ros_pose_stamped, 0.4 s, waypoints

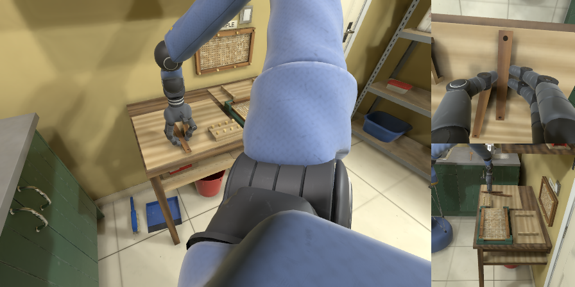R 517 -586 32, 0 0 -100, 59 80 0, 20, tips 0 -22 176, 15 20 178, -15 20 178. Base. Head -63 42. Camera 92 -82 583, 34 -66 -67, -89 -45 0
pose: {position: {x: 0.5166, y: -0.5863, z: 0.0316}, orientation: {x: 0.312, y: 0.950, z: -0.001, w: 0.002}}
gripper: {position: 0.0196}
thumb: {thumb_x: 0.0000, thumb_y: -0.0219, thumb_z: 0.1762}
index: {index_x: 0.0152, index_y: 0.0202, index_z: 0.1777}
middle: {middle_x: -0.0152, middle_y: 0.0202, middle_z: 0.1779}
base: {forward: 0.0000, left: 0.0000, turn_left: 0.000}
head: {pan: -1.098, tilt: 0.729}

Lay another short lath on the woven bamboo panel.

pose: {position: {x: 0.5172, y: -0.5864, z: 0.0378}, orientation: {x: 0.312, y: 0.950, z: -0.001, w: 0.002}}
gripper: {position: 0.0040}
thumb: {thumb_x: 0.0000, thumb_y: -0.0082, thumb_z: 0.1710}
index: {index_x: 0.0152, index_y: 0.0091, index_z: 0.1737}
middle: {middle_x: -0.0152, middle_y: 0.0091, middle_z: 0.1738}
